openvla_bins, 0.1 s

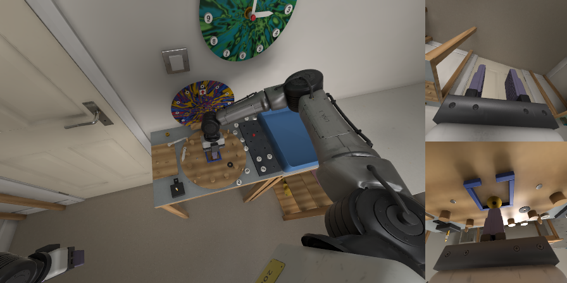R 6 59 716, 8 76 64, 97 -21 12, 0. L -418 356 452, 0 50 86, -92 34 -20, 40. Base. Head -43 59. Camera 692, 0 -51 -86

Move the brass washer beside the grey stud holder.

128 129 127 128 128 128 92 128 128 128 128 128 128 109 128 128 128 128 128
